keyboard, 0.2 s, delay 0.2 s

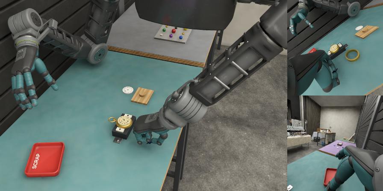R -272 494 614, 41 84 -35, -22 -28 -93, 96, tips 15 -12 123, 21 106 124, 4 106 125, -13 107 122. L 16 648 575, 1 100 0, 94 0 -35, 1, tips 18 -35 107, 18 -57 108, 7 -45 63, -10 -43 55. Base. Camera 660, 0 63 78, 100 0 0

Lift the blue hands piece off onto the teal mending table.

L> f5 x1 thumb 0 3 3 index -1 -3 3
